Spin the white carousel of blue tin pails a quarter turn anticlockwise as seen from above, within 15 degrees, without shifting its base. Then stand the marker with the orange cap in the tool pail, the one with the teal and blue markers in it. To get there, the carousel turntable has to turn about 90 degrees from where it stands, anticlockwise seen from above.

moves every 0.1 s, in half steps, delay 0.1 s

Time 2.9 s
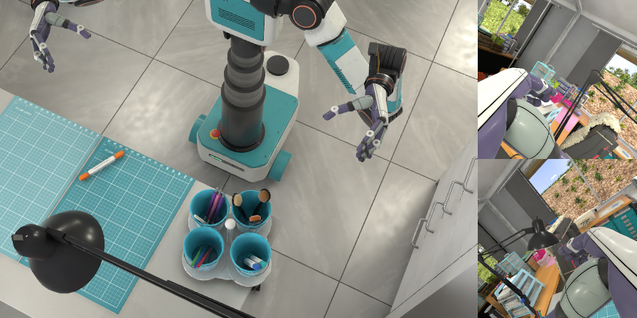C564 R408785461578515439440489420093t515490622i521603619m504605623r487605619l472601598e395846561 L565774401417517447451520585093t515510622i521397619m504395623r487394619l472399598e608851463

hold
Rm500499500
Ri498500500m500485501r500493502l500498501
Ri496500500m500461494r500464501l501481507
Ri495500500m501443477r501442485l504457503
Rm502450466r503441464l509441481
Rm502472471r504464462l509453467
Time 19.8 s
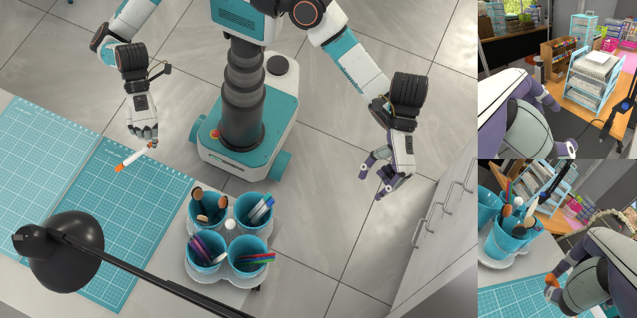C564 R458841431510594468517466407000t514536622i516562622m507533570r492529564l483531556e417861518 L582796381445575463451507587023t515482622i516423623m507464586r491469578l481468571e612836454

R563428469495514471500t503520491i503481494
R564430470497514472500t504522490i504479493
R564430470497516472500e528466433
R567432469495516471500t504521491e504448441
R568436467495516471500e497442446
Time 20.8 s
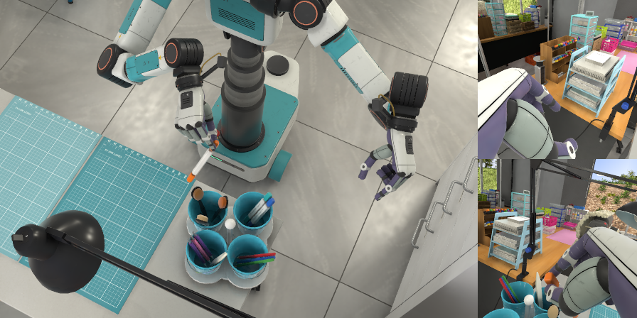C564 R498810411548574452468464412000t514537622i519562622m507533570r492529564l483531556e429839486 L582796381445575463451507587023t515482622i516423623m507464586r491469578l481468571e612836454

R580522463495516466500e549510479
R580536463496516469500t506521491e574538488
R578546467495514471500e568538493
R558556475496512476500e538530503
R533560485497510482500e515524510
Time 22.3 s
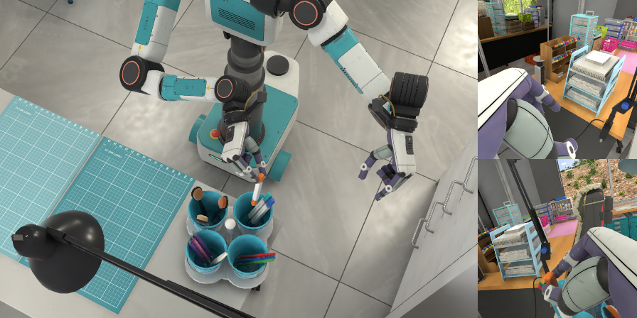C564 R522827400561552440443476422000t517536622i516562622m507533570r492529564l483531556e443847484 L582796381445575463451507587023t515482622i516423623m507464586r491469578l481468571e612836454

hold
hold
R501508503500500504500
R502520508498500506500t499511496
R502536511496502510500
R504548517494502513500
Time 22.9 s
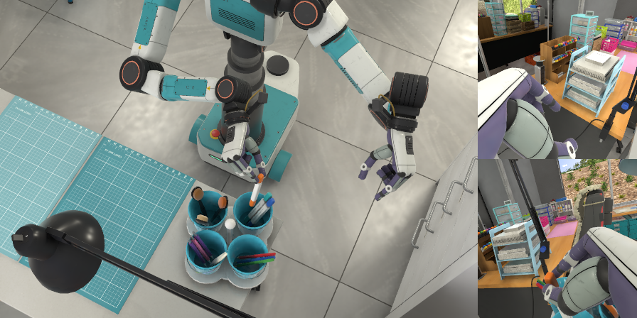C564 R522830401559553439443473422000t516536622i516562622m507533570r492529564l483531556e443848485 L582796381445575463451507587023t515482622i516423623m507464586r491469578l481468571e612836454

R507552523494500510500e494524520
R508550524497500505500e493524522
R504554517e497526524
R498560506e496526526
R492560497e494522525
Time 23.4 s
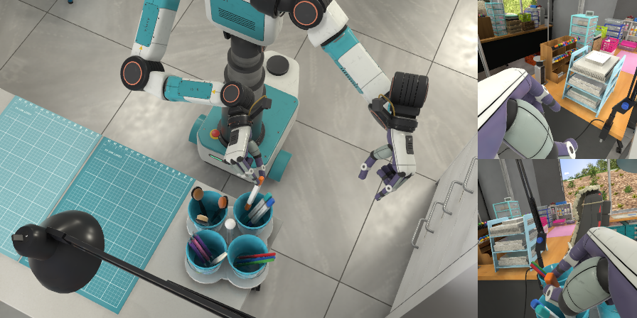C564 R523846406555555437445467423000t515536622i516562622m507533570r492529564l483531556e442855491 L582796381445575463451507587023t515482622i516423623m507464586r491469578l481468571e612836454

R490554494e494518520
R494540494e498514515
R496526495e499508509
R497512498
hold
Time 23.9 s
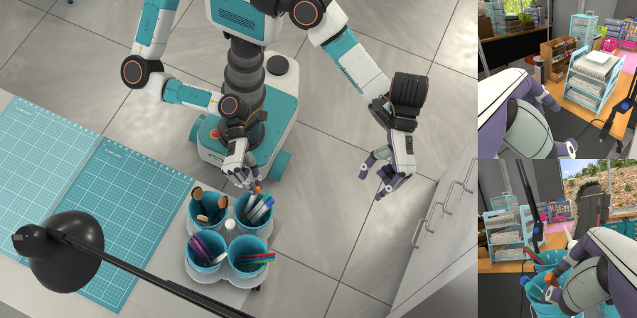C564 R521857405555555437445467423000t515536622i516562622m507533570r492529564l483531556e441860496 L582796381445575463451507587023t515482622i516423623m507464586r491469578l481468571e612836454

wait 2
R499498502t500505498i501495499r500500499
Rt499500500i500499500r500500499l499500500
R498496503t500499500i500501500r499500500l500500499
R497494505r499500500l501500500
R495490508t501500500i500501500r501500500l501500500
R493482512t501499500i500501500r501500500
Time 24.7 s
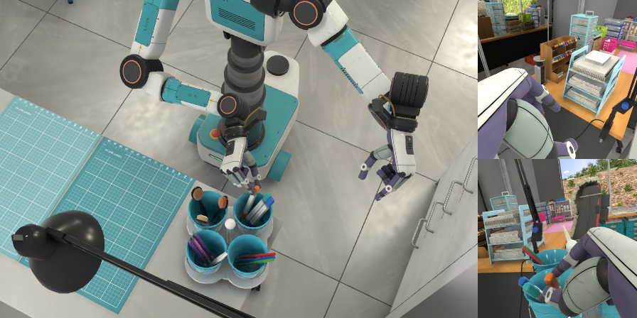C564 R520857405555555437445467423000t515534623i516564622m507533570r491528565l483531556e440860496 L582796381445575463451507587023t515482622i516423623m507464586r491469578l481468571e612836454

R486468522t500495499i499505500m500500501r500500501l500500501
R484458537499500502500t500491499i499508500m500502505r499501505l500500506e475490503
R492454557498498506500t500489500i500510501m500502508r499501506l499500510e476490501
R508454574497494508500t500491500m499502511l499501510e486492500
R521458582498494511500t500495500i500502500m500501507r500501503l500501505e498498499
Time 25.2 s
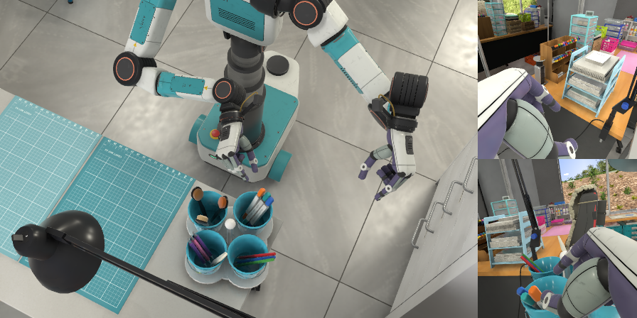C564 R518847416554556437446465423015t515524622i515574623m507534576r492529571l482531563e434858497 L582796381445575463451507587023t515482622i516423623m507464586r491469578l481468571e612836454

R526462583497494512500r500501503e510500495
R527470574498494511500m500501503r500501503l500501502e514500492
R523476562499496509500r500501503l500501502e515498491
R515482543498496506500m499501503r500501503l500501502e513498491
R510488525m500501502l500500504e509500494
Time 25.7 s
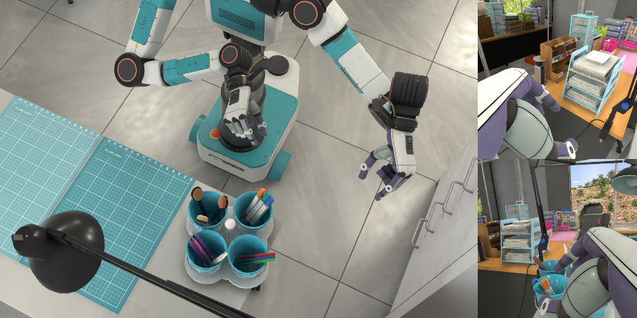C564 R524838436552559438454459422019t515521622i515574623m507536583r492531576l482533567e437858495 L582796381445575463451507587023t515482622i516423623m507464586r491469578l481468571e612836454

R504496512m500501502r500500502
Rm500500502l500500501
Rl501500501
hold
hold
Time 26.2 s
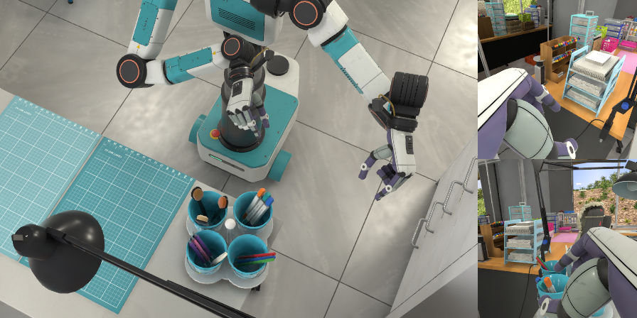C564 R525837438552560439455458421019t515521622i515574623m506536586r492531578l482532570e438858495 L582796381445575463451507587023t515482622i516423623m507464586r491469578l481468571e612836454

hold
hold
hold
hold
hold
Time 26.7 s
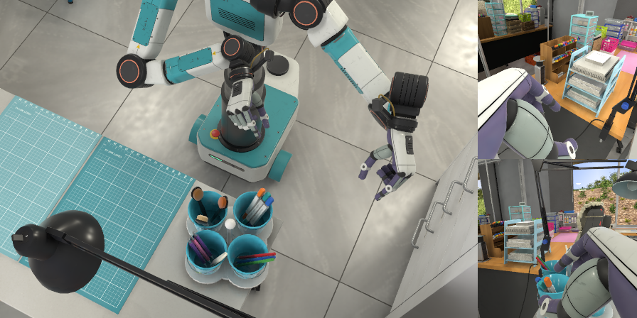C564 R525837438552560439455458421019t515521622i515574623m506536587r492531579l482532571e438858495 L582796381445575463451507587023t515482622i516423623m507464586r491469578l481468571e612836454

done
